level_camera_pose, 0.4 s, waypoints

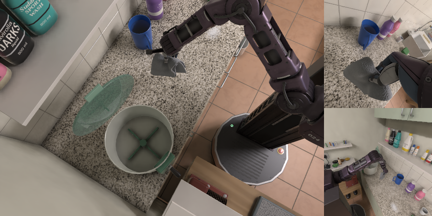R -30 894 490, -4 97 -23, 0 23 97, 6, tips 18 22 105, 18 42 106, 3 40 105, -10 39 102, -24 40 92. Camera 1111, -6 96 29, 100 6 0
R493723372496597477500523597006t500500500i500500500m500500500r500500500l500500500

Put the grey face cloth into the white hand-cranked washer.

R486709358496595468487532594000t500545476i497477488m502488494
